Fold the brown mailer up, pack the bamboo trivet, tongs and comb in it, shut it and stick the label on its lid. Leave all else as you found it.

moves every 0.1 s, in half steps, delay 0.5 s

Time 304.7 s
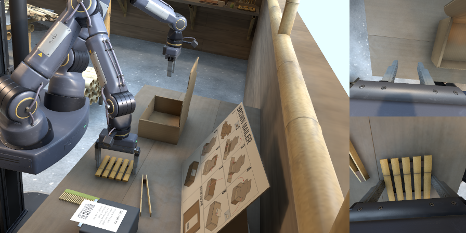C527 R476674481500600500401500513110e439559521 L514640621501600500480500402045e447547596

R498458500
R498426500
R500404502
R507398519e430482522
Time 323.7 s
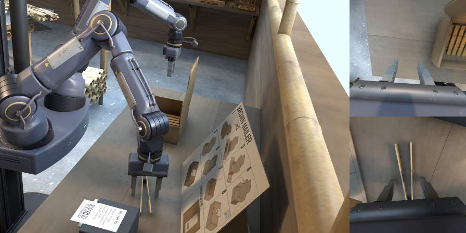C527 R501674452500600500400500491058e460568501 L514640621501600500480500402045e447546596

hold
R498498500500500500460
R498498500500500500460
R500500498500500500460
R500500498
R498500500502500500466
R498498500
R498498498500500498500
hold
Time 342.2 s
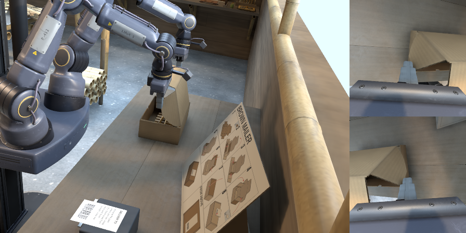C527 R504636526504598520480521404000e429550515 L520636601497598481481480404000e452548595

R459544512 L458542502e490496501
R459546508 L460546506
R468546505 L466546505
R474544502 L472544504
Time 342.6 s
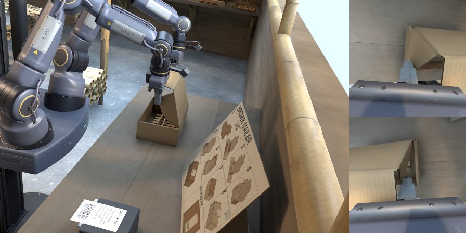C527 R503637536504598521480521404000e427552520 L515637593497598480481480404000e447546594

R478542501e500508514 L478540501
R482538501 L484536502
R488530500 L488528502
R496516499 L494514499500500500500
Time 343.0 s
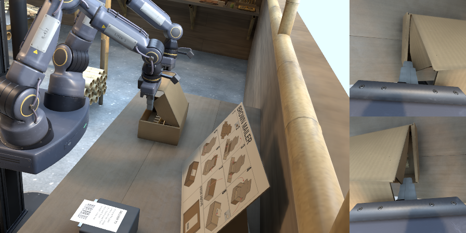C527 R496646539504598521480521404000e424552522 L507646594497598480481480404000e445545594

L496502499
hold
R498500498
R500500488502498502500 L502498500500498500500
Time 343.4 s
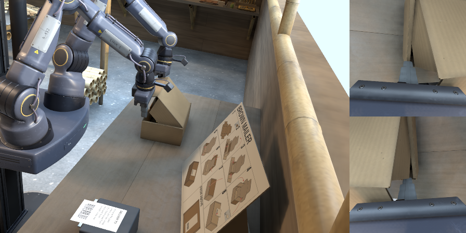C527 R492654539505598521481521404000e424553524 L503655594497598480481480404000e446546595

R506500469504496499500 L507498503498496500500
R507500463502496500500 L507500503496496501500
R503496477 L502506502
R498482486500498502500 L498512500500498500500
R495460479 L498514500
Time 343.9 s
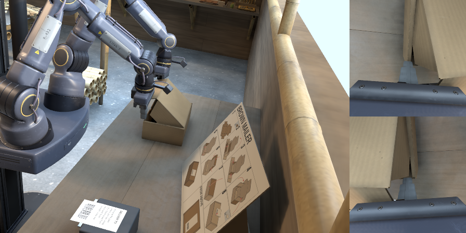C527 R492655539505598521481521404000e424553525 L503656594497598480481479404000e447546595

R500434474494490499500 L498514498
R512412482482472499500e474492500
R519402493472458500500e484502514
R521396495468452501500e492504515
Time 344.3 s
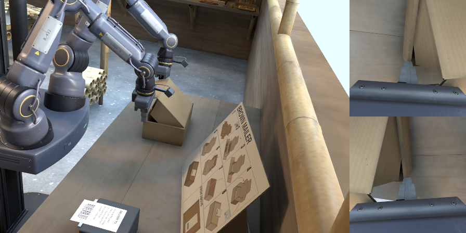C527 R493655534504597522483523404000e426552521 L504656595497597478483478404000e448547595

R517416493474462500500
R508460497486480500500
hold
R500500500
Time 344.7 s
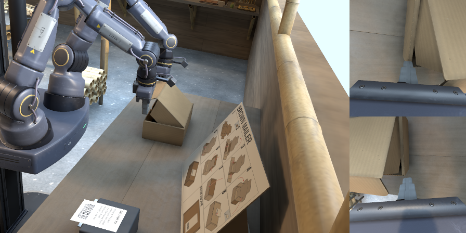C527 R493643530503598518492518402000e422549518 L504656595498597477484477404000e449547596

hold
R502498514500486500540
R506500540500460500540
R509502559500442500540
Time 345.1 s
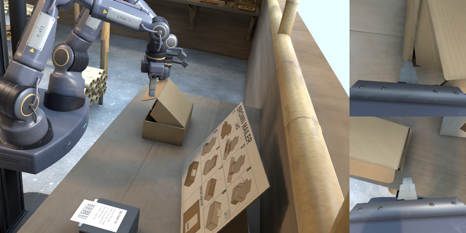C527 R497627529500600501517501401000e421549520 L504656595498597477484477404000e449547595

R509502565500436500540
R510500567500434500540e522518515
R508500568500434500540e523520517
R510500567502432500540e525520517
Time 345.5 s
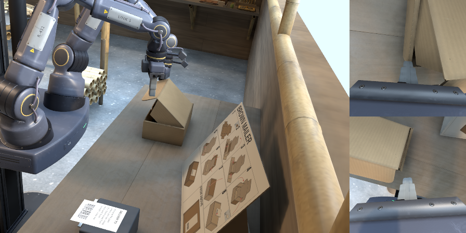C527 R497627530500600501521501402000e422550520 L504656595498597477484477404000e449547596

R509502565502434500540
R509502565500434500531
R508502568500434500500
R507512551502450500500
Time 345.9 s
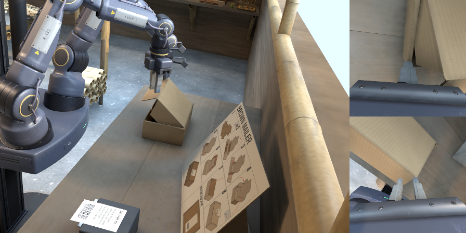C527 R499627543500600500561500421031e426552522 L504656595498597477484477404000e449547596

R504532526502474500500
R501544504
R500544498
R504536497
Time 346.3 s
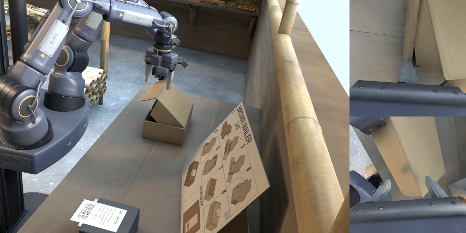C527 R501628556499600500588501453081e431557525 L504656595498597477484477404000e449547596

R508534497
R513532494
R521534493e518522512
R527532492
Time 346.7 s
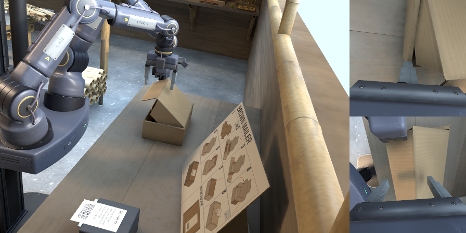C527 R502634565499600500598501481091e435561528 L504656595498597477484477404000e449547596

R529528492
R527522492
R523520493
R518522495
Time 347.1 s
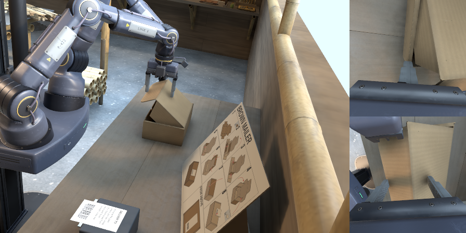C527 R504641564500600500598501481091e437563529 L504656595498597477484477404000e449547595

R506526497
R496528499
R486528500
R482526501
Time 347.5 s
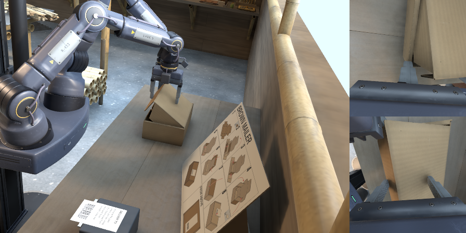C527 R510646563499600501598501481091e442567530 L504656595498597477484477404000e449547595

R480520501
R482514501
hold
R490502501
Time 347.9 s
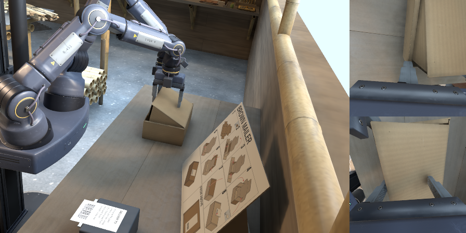C527 R512650563501600500598500481091e443569531 L504656595498597477484477404000e449547595

hold
hold
R482460499511502505460
R471418492521506505460
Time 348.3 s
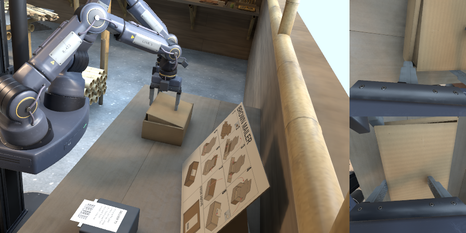C527 R509654563501600500598499481091e442568531 L505656595498597477484477404000e449547595

R467404464527510506460
R467424436524514511500e471434421
R481454408517514504460e471446425
R495480394511508492460e468454430 L496506499
R504494386505500475500 L496474501508500499500
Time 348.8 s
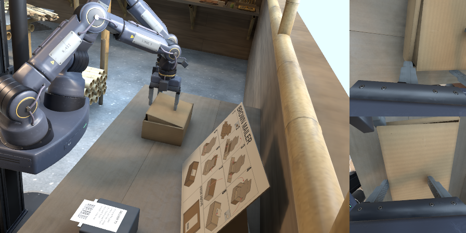C527 R508651563500600503598501480091e441566530 L505656595497597477484477404000e449547595

R506496384503494461500 L498438498514502498500
R500494387501492453500 L499418478516502498500
R500496387503490451500 L501430453516502498500
R502498385505492449500 L506456426516502498500e478488463
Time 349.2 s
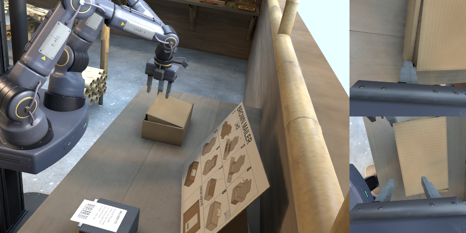C527 R502636551497598519596508472056e434553514 L505656595498597477484477404000e449547595

R500498389505494451500 L508482416516500498500
R497498408502496457500 L507508434514500498500
R495498426503498465500 L502526459510502497500
R497498438504500471500 L501536476508502497500
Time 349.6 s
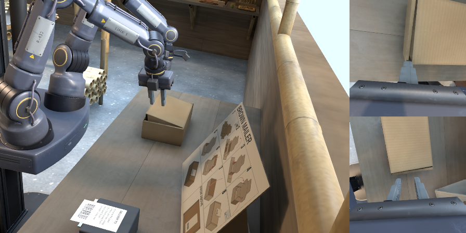C527 R503635528520595523596486475031e424543497 L505646594498599485483485403000e441544595

R497498448501502478500 L499530482506500499500
R497498464500502486500 L499518490
R495498482501502492500 L498508498
R496500486501502494500 L496506501
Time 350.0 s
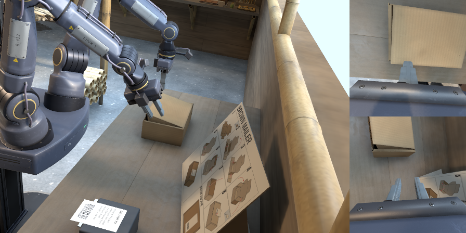C527 R503635505550582527586454478031e413540475 L506641579500600496482496402000e439542586

R496500486501502494500 L496508501
R498500486501502494500 L496508501
R498498486499502494500 L498506500
R496498484499500494500 L498506500
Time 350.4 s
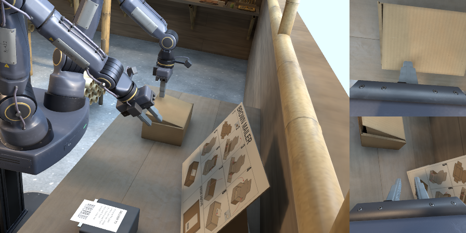C527 R503634495563572528578441477031e408541462 L507647575501600500482501402000e442544581

R496500486501500494500 L496508501
R496502486501502496500 L496508501
R498500486501502494500 L496508501
R496496486499500494500 L498508502
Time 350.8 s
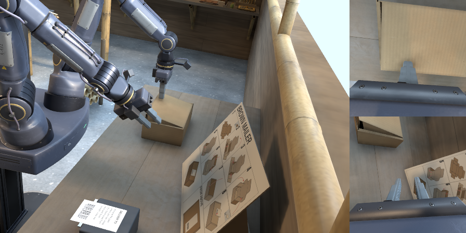C527 R503634491567569528574438476031e407543458 L506649575501600500481500402000e443544581

R495500482499502494500 L498508502
R496500486499500494500 L496508503
R498498484501502494500e494520456 L496508501
R497496480501502492500e489524451 L496508501
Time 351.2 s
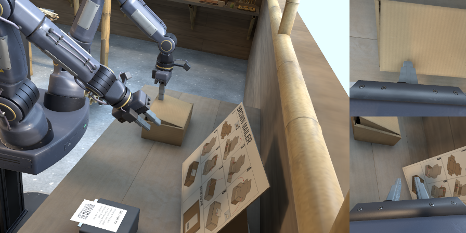C527 R502635488569567527572435475031e406544453 L506651575501600500481500402000e444544581

R493496469500506488500e480530446 L498510500
R492496461502506486500e474534445 L498512500
R492496457502506484500e472536445 L498512500
R490498457502506486500e470538448 L498510500
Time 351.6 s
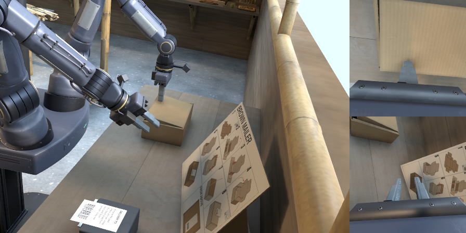C527 R502635485572564527569432475031e404547447 L506652575501600500481500402000e444544580

R489498451502508484500e464542449 L498512500
R481498426499514478500e442562436 L498514500
R474496403498518472500e416590423 L500506502
R466496388498518470500e393610429 L509466507
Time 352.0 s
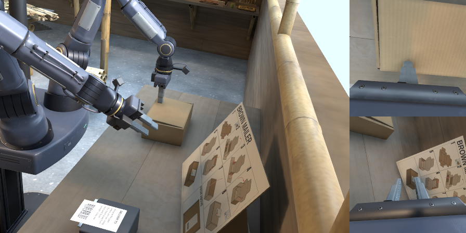C527 R501634479578558525563427472031e400552436 L506654575501600500481500402000e446545580

R462496388496514472500 L524432515
R456496391492508473500 L549432533
R453496398490500475500 L572458548
R450498402487492478500 L585478557
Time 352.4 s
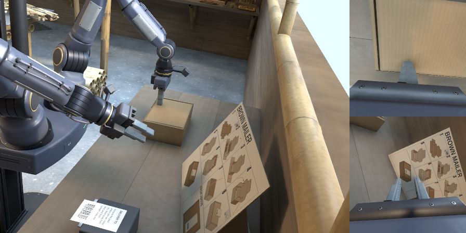C527 R499634470584549521554421469031e392562425 L506656575501600500481500402000e447545579

R444498405485484480500 L580484551
R439498410481472482500e420664532 L549490531
R435502416479462483500e461658526 L516496512
R432512423482452486500e498644512
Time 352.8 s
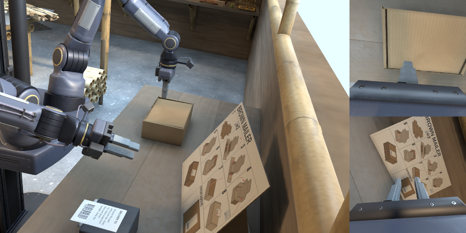C527 R491633444595529510531411467031e367586414 L511647578501600500481500402000e445545582

R434522435484448490500e529604494
R436542447491454495500e537580491
R437562456496468501500e533580501
R438580464503482506500e527592516
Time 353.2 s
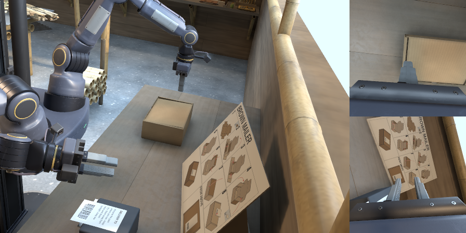C527 R480633424597517519520404480031e345618418 L526643587500600500481500402000e456550582

R444588474507492509500e518592530
R464566487e514564524
R488524498e507524509
hold
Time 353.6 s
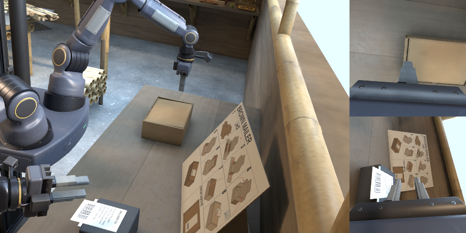C527 R467637410589513545516401496031e347642419 L526643588501600500481500402000e456550582

hold
hold
hold
R501496504
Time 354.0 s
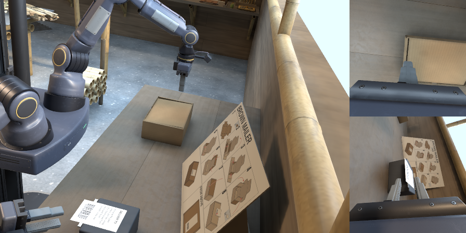C527 R454655402583515554520402495031e350660424 L526643587501600500481500402000e456550582

R501494504 L499498504
hold
hold
hold
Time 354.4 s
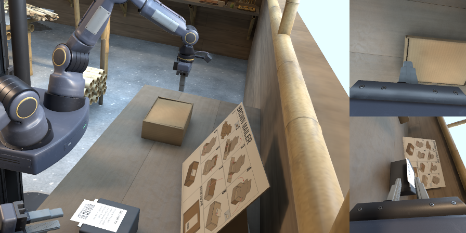C527 R454655403582515555521402496031e351660424 L526643588501600500481500402000e456550582

R509500509
R521502517
R527502522
R525502519
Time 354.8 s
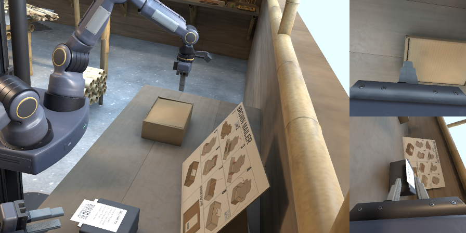C527 R455655403582515555521402496031e351660424 L526643588501600500481500402000e456550582

R520502515
R514500512
hold
R501498504
hold
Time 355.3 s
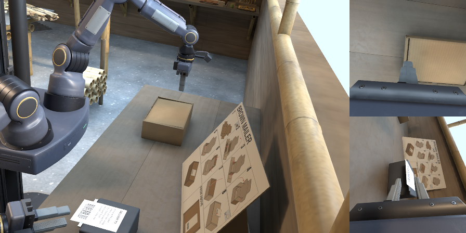C527 R458655405582515555521402496031e352661424 L526643588501600500481500402000e456550582

hold
hold
hold
R498500500
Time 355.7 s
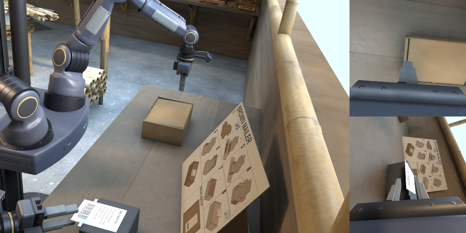C527 R462656408582515555521402496031e353661423 L526643588501600500481500402000e456550582

hold
hold
hold
R496498503500500500469
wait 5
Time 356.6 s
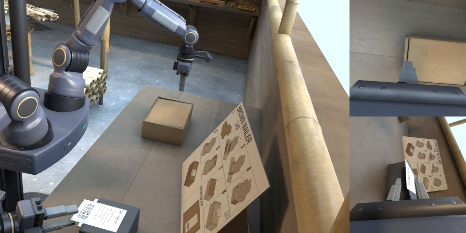C527 R462656407582515555521402496031e353661423 L526643588501600500481500402000e456550582

hold
hold
R498496502
R498484502
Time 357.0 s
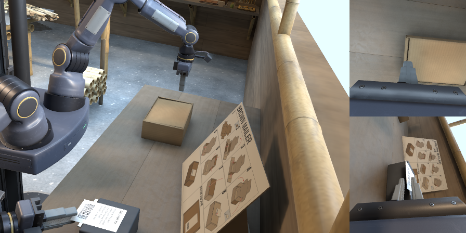C527 R461656408582515555521402496008e353661423 L526643588501600500481500402000e456550582

R498454502499498504500
R499414504
R511402523
R534422556500500502500
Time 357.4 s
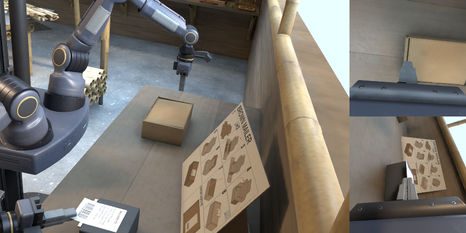C527 R461655408583514555519402495000e353662424 L526643588501600500481500402000e456550582

R552450583e514482484
R559478599500500502500e516496488
R559496601500500502500
R557500603
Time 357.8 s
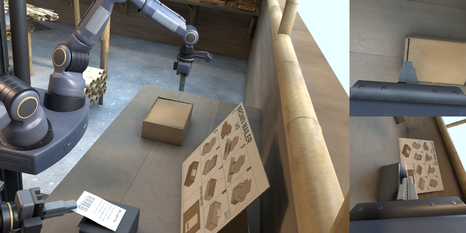C527 R462646408582516555521402496000e353656420 L526643588501600500481500402000e456550582

R555500603502500502500
R553500601
R552500606500500502500
R549502604
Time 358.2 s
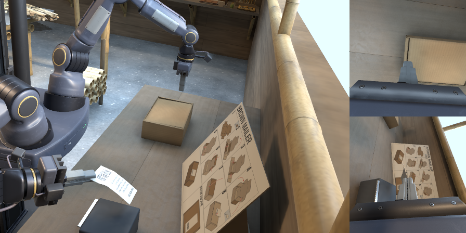C527 R471635422582517555523403496000e355651417 L526643588501600500481500402000e456550582

R550502610
R548502610500500502500
R544500607
R537500602500498502500
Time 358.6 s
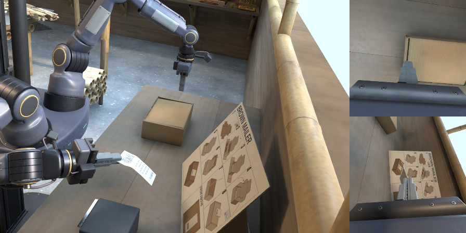C527 R484635444581518556525403495000e361647412 L526643588501600500481500402000e456550582

R531500603e640296516
R531500607500500502500e659306550
R531502607e660354570
R526502609e650408575
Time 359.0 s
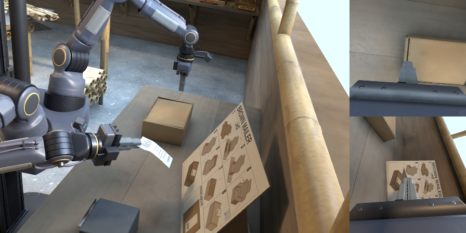C527 R494636466581519556526404495000e375631403 L526643588501600500481500402000e456550582

R520504612498502502500e640444577
R510506614
R503510617 L498500500
R494510616500498502500
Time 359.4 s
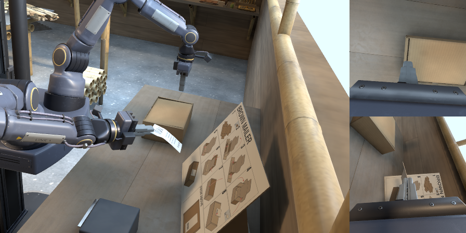C527 R502636487580520557528404494000e404592405 L526643588501600500481500402000e456550582

R489510619e606508592
R483508620500500502500e601514599
R479510618500500502500e592518606
R476508617500500502500e578518610
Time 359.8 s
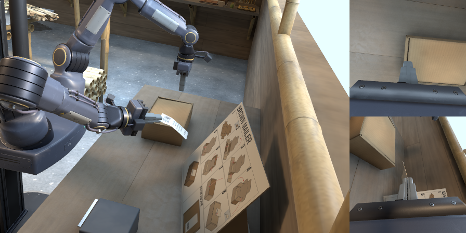C527 R507637510580521556529404494000e433579421 L526643588501600500481500402000e455550582

R478508600e561518598
R484504559500500502500e531510560
R492500517e508502517
hold
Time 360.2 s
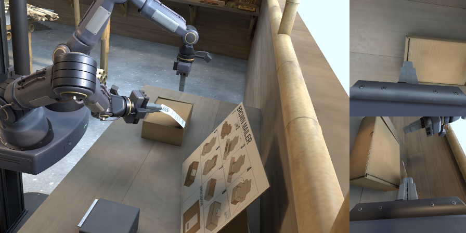C527 R505640535580521557530405494000e456580439 L526643588501600500481500402000e455550582

hold
hold
hold
hold
